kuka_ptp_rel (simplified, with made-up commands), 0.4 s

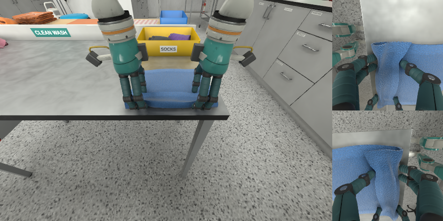R joints 103 41 -116 99 100 -44 -109, 433 -88 821, 0 10 -100, -100 0 0, 53, tips 0 -38 145, 12 32 146, -12 32 146. L joints 94 42 -101 97 92 -55 -107, 434 69 821, -1 -11 -99, 100 0 -1, 52, tips 0 37 145, 12 -32 146, -12 -32 146. Torso joints 483. Base. Head 0 48. Camera 187 0 1037, 67 0 -74, 0 -100 0

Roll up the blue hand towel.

R: PTP_REL {A1 0.09, A2 0.10, A3 -0.09, A4 0.54, A5 -0.40, A6 0.12, A7 0.58}
R: GRIP(35.5)
R: SET_thumb({thumb_x 0.0, thumb_y 0.3, thumb_z 1.2})
R: SET_index({index_x 0.0, index_y -2.4, index_z 0.5})
R: SET_middle({middle_x 0.0, middle_y -1.9, middle_z 1.3})
L: PTP_REL {A1 0.05, A2 0.15, A3 -0.06, A4 0.73, A5 -0.39, A6 0.06, A7 0.69}
L: GRIP(35.1)
L: SET_thumb({thumb_x 0.0, thumb_y -1.1, thumb_z 1.2})
L: SET_index({index_x 0.0, index_y 2.8, index_z 1.2})
L: SET_middle({middle_x 0.0, middle_y 3.6, middle_z 0.5})
